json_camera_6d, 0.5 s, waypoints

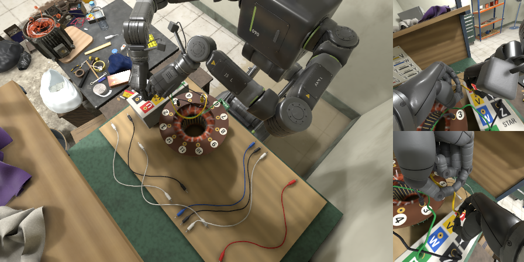R -167 -140 773, 30 43 85, -41 87 -29, 1, tips 18 34 107, 19 55 109, 7 45 62, -10 42 56, -22 42 51. L -137 -148 690, -35 18 92, 74 -56 38, 0, tips 18 -39 107, 19 -51 108, 7 -45 63, -10 -43 56, -22 -42 51. Base. Camera 832, -2 -37 -93
{"right": {"position": [-0.167, -0.140, 0.773], "rotation": [0.864, 0.258, -0.433, -0.406, 0.865, -0.294], "gripper": 0.001, "thumb": [0.018, 0.034, 0.107], "index": [0.019, 0.055, 0.109], "middle": [0.007, 0.045, 0.062], "ring": [-0.010, 0.042, 0.056], "little": [-0.022, 0.042, 0.051]}, "left": {"position": [-0.137, -0.148, 0.690], "rotation": [-0.583, -0.810, -0.065, 0.735, -0.560, 0.383], "gripper": 0.000, "thumb": [0.018, -0.039, 0.107], "index": [0.019, -0.051, 0.108], "middle": [0.007, -0.045, 0.063], "ring": [-0.010, -0.043, 0.056], "little": [-0.022, -0.042, 0.051]}, "base": [0.000, 0.000, 0.000]}

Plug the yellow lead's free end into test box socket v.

{"right": {"position": [-0.168, -0.135, 0.785], "rotation": [0.852, 0.238, -0.467, -0.405, 0.864, -0.298], "gripper": 0.000, "thumb": [0.020, 0.052, 0.097], "index": [0.023, 0.039, 0.097], "middle": [0.007, 0.045, 0.062], "ring": [-0.011, 0.042, 0.056], "little": [-0.022, 0.042, 0.050]}, "left": {"position": [-0.138, -0.141, 0.707], "rotation": [-0.583, -0.810, -0.065, 0.735, -0.560, 0.382], "gripper": 0.000, "thumb": [0.020, -0.057, 0.095], "index": [0.023, -0.036, 0.096], "middle": [0.007, -0.045, 0.063], "ring": [-0.011, -0.042, 0.056], "little": [-0.022, -0.042, 0.051]}, "base": [0.000, 0.000, 0.000]}
